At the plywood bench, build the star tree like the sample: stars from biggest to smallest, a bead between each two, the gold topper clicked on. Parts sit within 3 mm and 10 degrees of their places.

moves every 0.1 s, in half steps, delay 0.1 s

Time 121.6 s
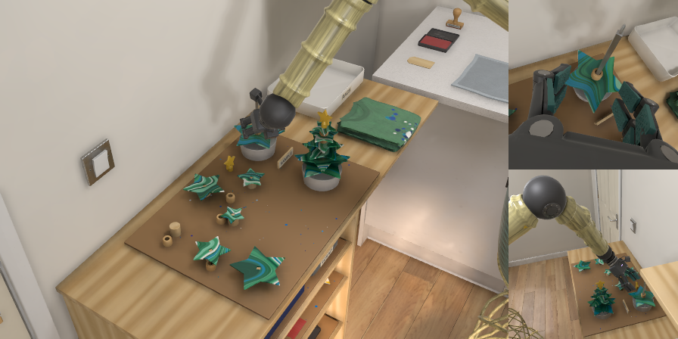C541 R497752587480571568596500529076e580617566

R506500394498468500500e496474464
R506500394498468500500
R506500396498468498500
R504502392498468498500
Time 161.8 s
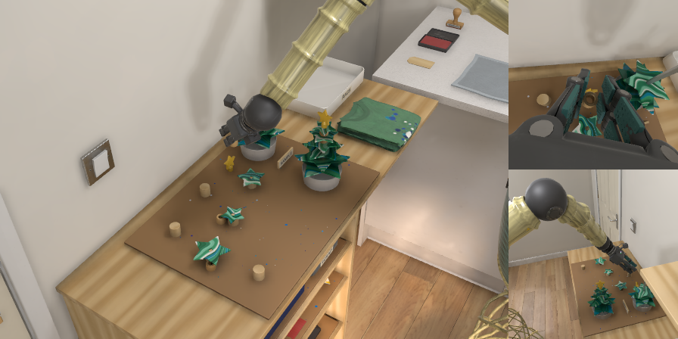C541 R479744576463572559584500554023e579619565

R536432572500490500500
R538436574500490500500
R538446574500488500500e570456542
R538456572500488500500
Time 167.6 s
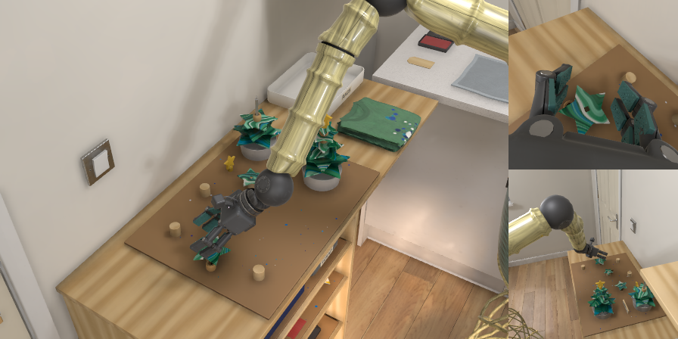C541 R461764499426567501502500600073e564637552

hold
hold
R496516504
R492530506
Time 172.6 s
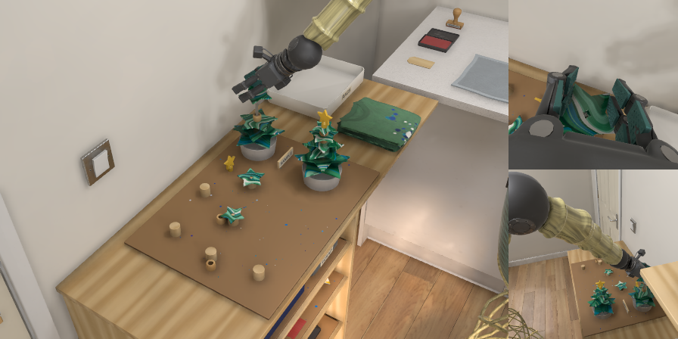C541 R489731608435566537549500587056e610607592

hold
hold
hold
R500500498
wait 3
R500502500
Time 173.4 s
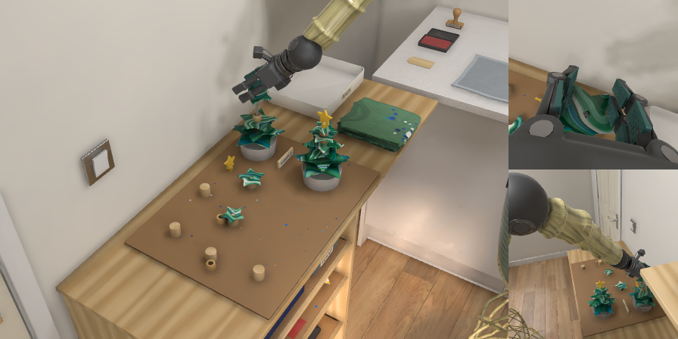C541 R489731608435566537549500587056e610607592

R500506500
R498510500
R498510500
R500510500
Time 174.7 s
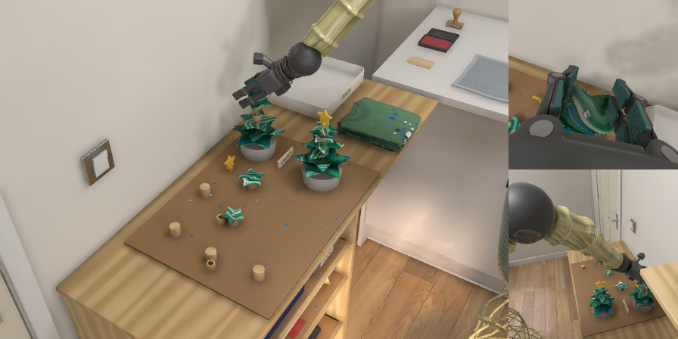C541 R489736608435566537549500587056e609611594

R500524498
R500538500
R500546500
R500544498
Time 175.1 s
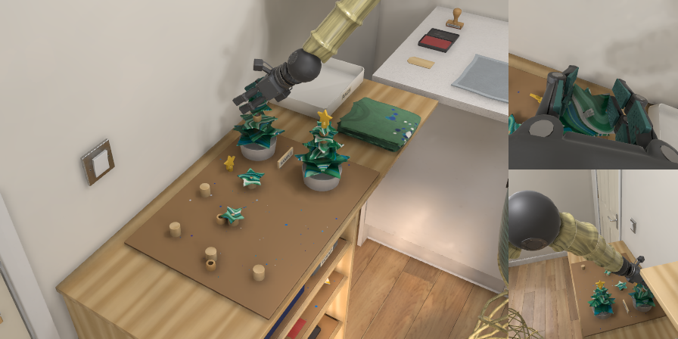C541 R489742608435567537549500587056e608615596

R500530498
R500514498500500500515
R500504498
hold
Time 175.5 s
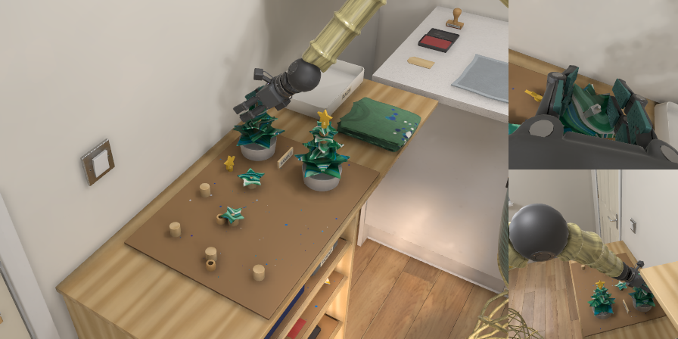C541 R489748608435567537549500587059e606621599

hold
hold
hold
R517484491
R531464482e524460495
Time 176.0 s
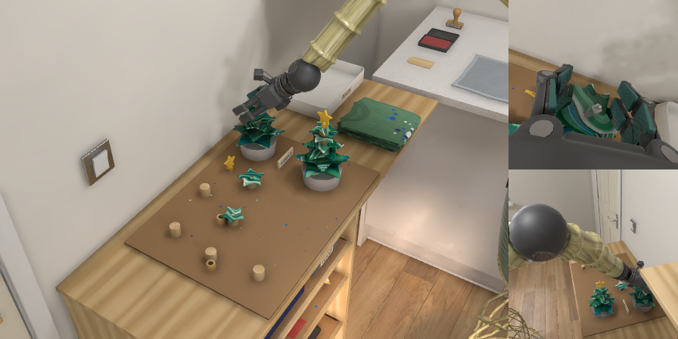C541 R489748608435567537549500587071e606621599

R541438476e535438488
R541422476500500500461e541426480
R527420482498504498500e530424466
R507426486498508496500e507426446
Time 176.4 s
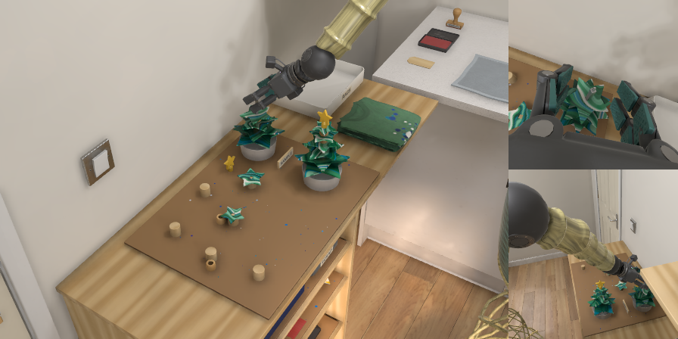C541 R497734603435566537549500587065e614609597

R489442481498518494500e476432423
R482460471496526494500e453444405
R480476465494532492500e442458398
R478484465494536492500e439472404
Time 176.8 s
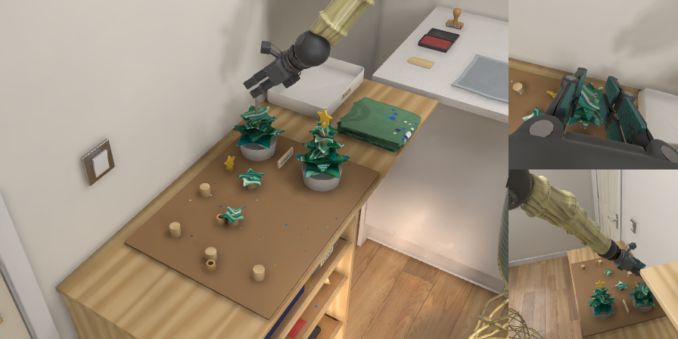C541 R495723598443570544562500579032e611596582

R478492465492536492500e443486419
R480498463492534494500
R480500463492534494500
R480500463492536494500
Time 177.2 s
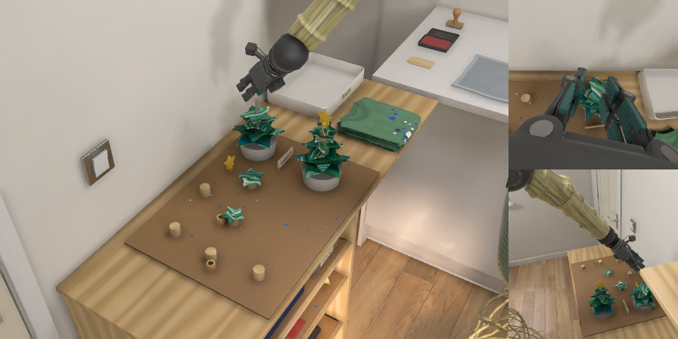C541 R491721590460575552580500560032e599592565

R480500463492536496500
R480502461490534495500
R480502463490534495500
R480500465490534497500
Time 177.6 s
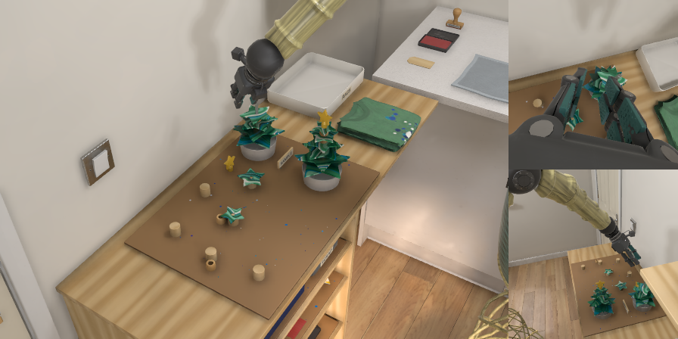C541 R486722582478581555593500536032e591597560

R480500463490534497500
R480500463490534497500
R480502461490536499500
R480500463492536500500
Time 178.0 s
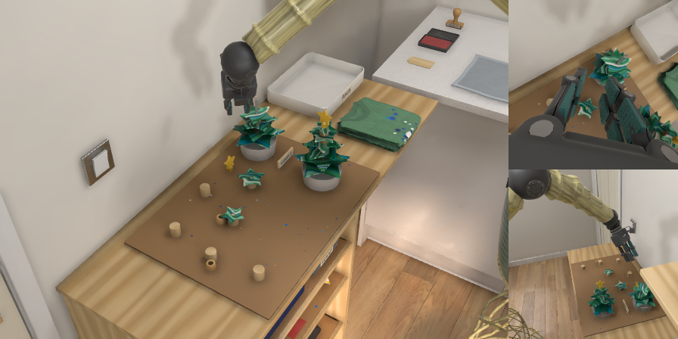C541 R482722574494585552599500511032e584603556

R480500461490534499500
R480500461490534501500
R480500463490534501500
R480500463490534501500
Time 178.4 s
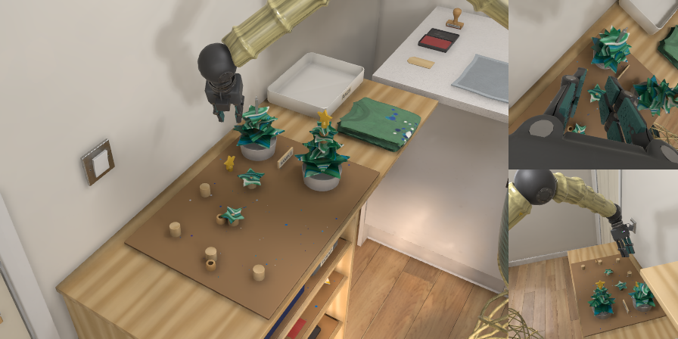C541 R478722566507589546599500484032e577610552

R480500463490534503500
R480502461492534504500
R480500463492534506500
R480502463492534506500
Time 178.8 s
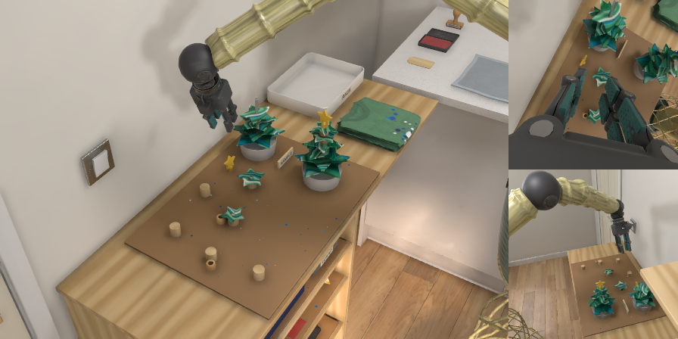C541 R473722557516592536591500459032e572617549

R480502461492534506500
R480508461490534505500e479526481
R478516463492534508500e481528483
R478524461494534508500e483532489
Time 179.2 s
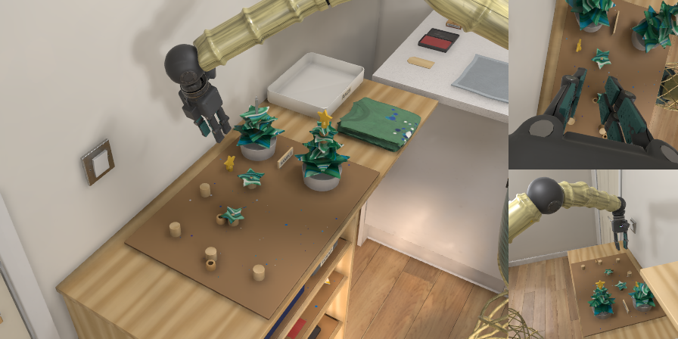C541 R469723549521595525577500436032e568622546

R480536461492534508500e482540499
R480546465491534510500e483546511
R480562463493534510500e483552509
R478572463495534510500
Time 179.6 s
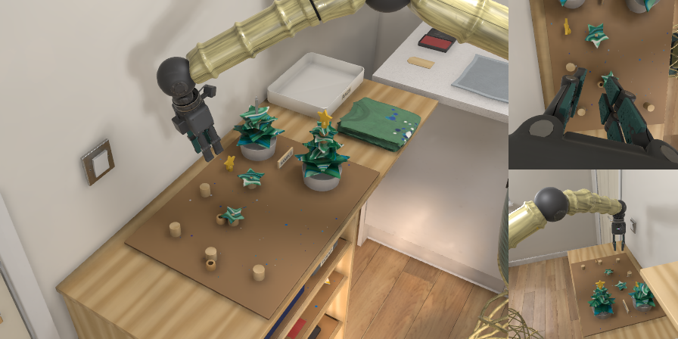C541 R464732541520597514558500418032e564631545

R478584463495534510500
R480594463495532510500
R482598465495530510500e478552471
R486596469495530510500e474532434
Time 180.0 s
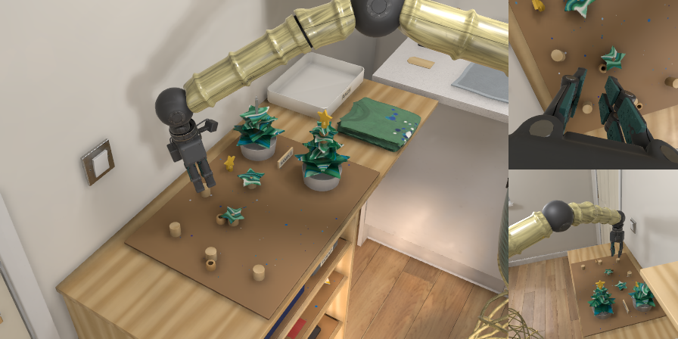C541 R459751533516598506535500406032e559644543

R494584474498524508500e478518429
R503570484500516506500e485512443
R512552497e492506467
R514536503500502502500
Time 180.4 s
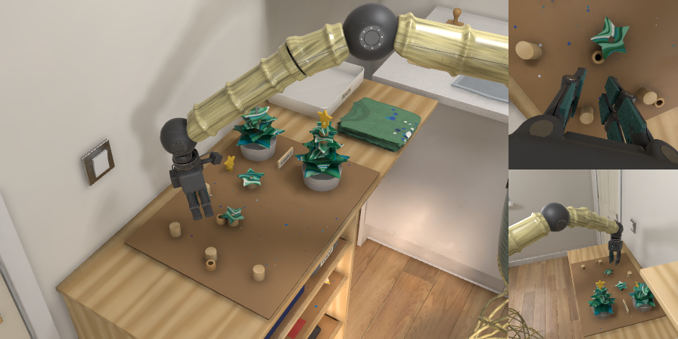C541 R458769528513599502520500402032e554650530

R508516502
hold
hold
hold
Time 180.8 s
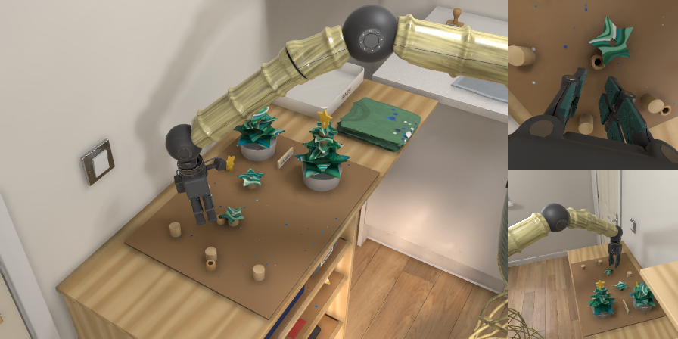C541 R460772529512599502519500402032e554651529

hold
hold
hold
R502498502
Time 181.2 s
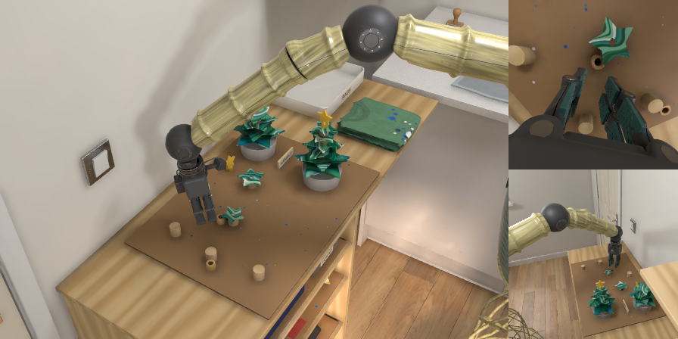C541 R460772529512599502519500402032e554651529

hold
hold
hold
hold
R506514502
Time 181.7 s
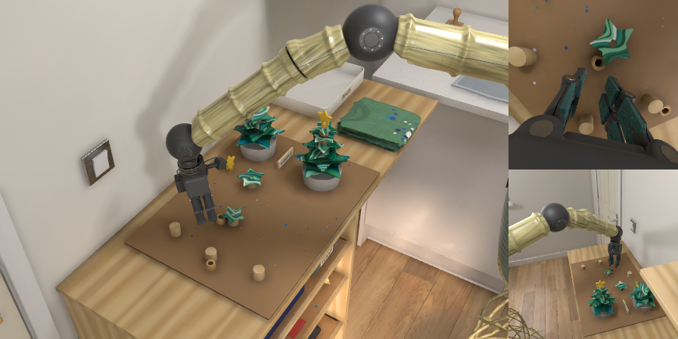C541 R460772529512599502519500402032e554650529

R514526507
R516530509
R514526505
R512520501
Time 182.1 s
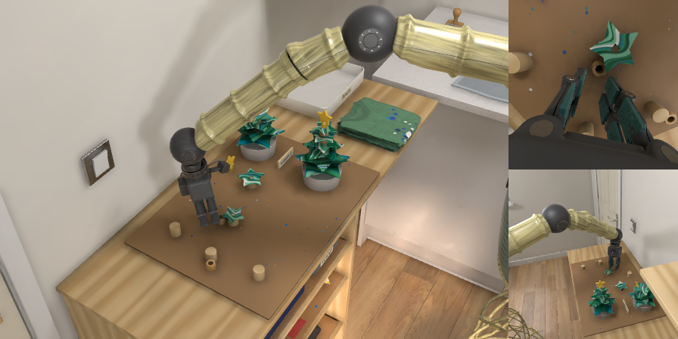C541 R462777530512599502519500402032e554652531

R508512500
R506506502
hold
hold
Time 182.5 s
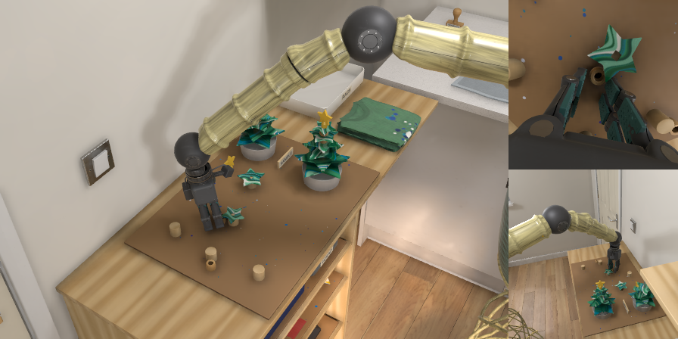C541 R464780530512599502519500402032e554652531

R500500498502500500486
hold
R500500500500500500500
hold
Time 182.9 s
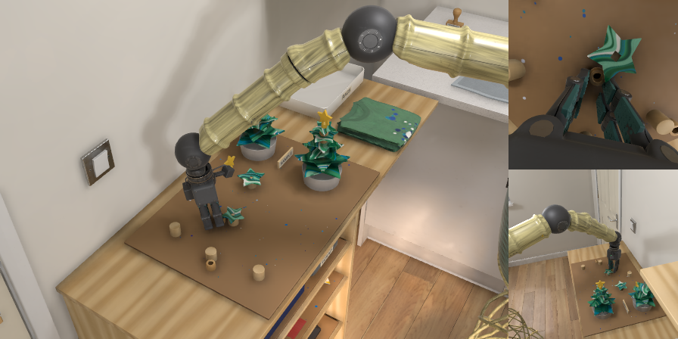C541 R464780530512599503519500402023e554652531

hold
hold
hold
R488480501500498500500
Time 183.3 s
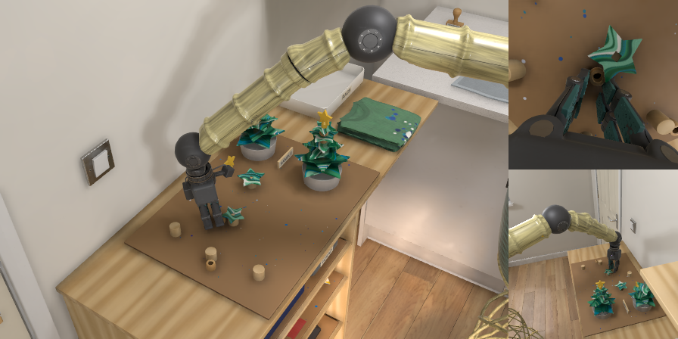C541 R464780531512599502519500402023e554652531

R477462509500496500500e503498510
R474452535500488500500e506508542
R476452563500480500500e514516573
R485450583500474500500e521510583
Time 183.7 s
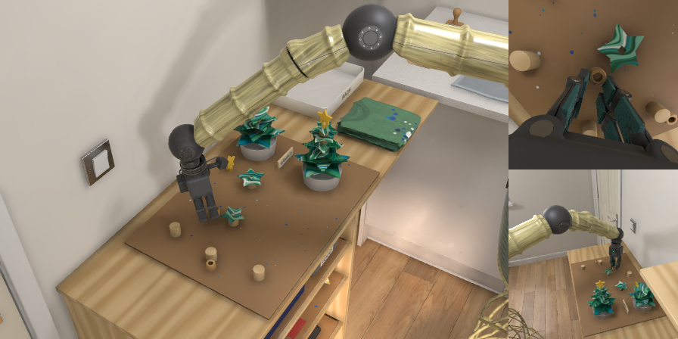C541 R460773533512599503524500403023e555652535

R499450590500470500500e524492574
R515446587500468500500
R525442582500468500500
R535442580500466500500
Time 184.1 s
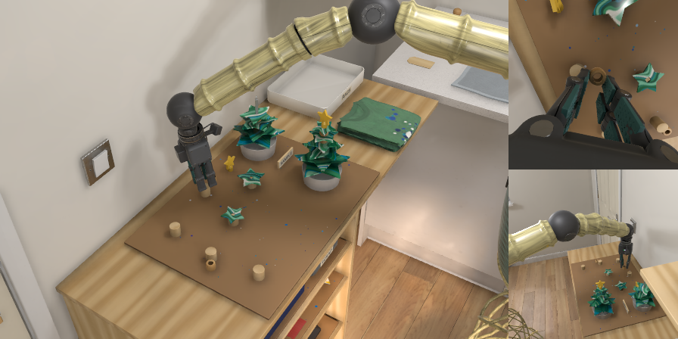C541 R460762552511599506545500410023e560650551

R542444579500466498500
R548444577500468498500
R552444573500468498500
R554444569500466498500
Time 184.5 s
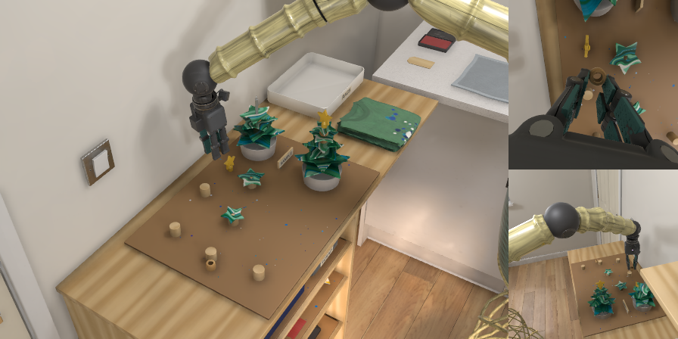C541 R470748572509599508568500427023e573634568

R554444569500466498500
R554444571500468500500e559446550
R552446569500468500500
R550448563500470498500
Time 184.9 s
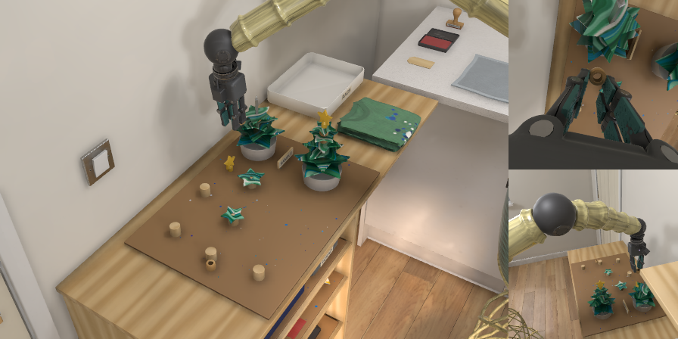C541 R480737585506599510583501444023e583625577

R547452559500472498500
R537470550500476498500
R528488538500482498500
R515508521
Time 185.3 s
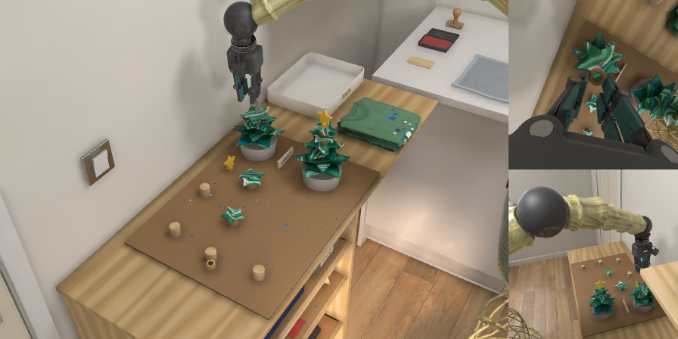C541 R491728598504599511593500463023e595618586

R506518508500496500500
R502514502
R500504500
hold
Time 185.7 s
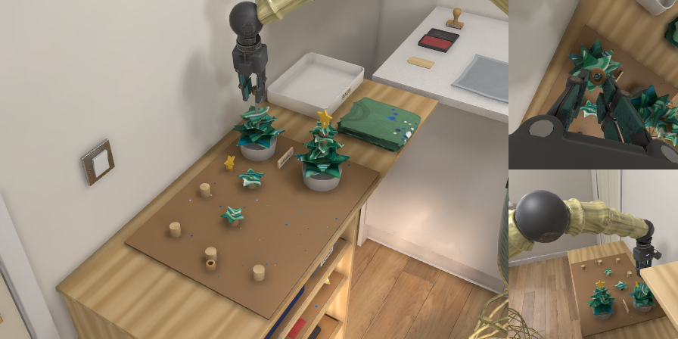C541 R493730601504599511595500468023e597619589

hold
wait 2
R500500498
hold
hold
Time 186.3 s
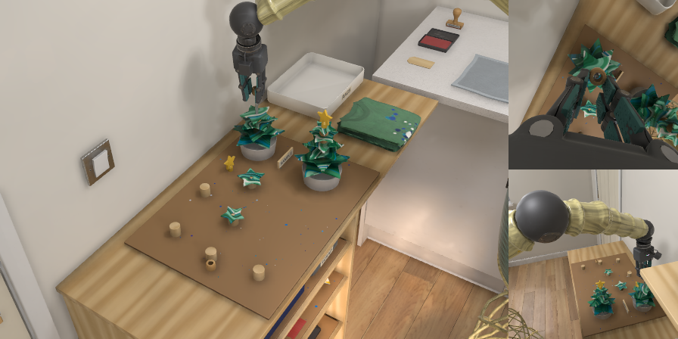C541 R493730601504599512595500468023e597619589

hold
R500504494
R500510492
R500514494
R500516496
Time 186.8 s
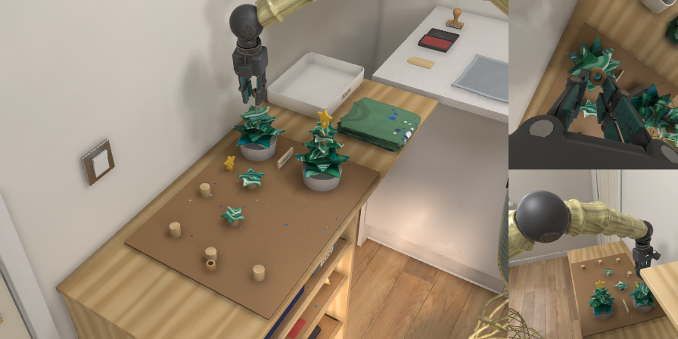C541 R493732600504599512595500468023e597619589

R500522498
R500530500
R500542500
R500552500
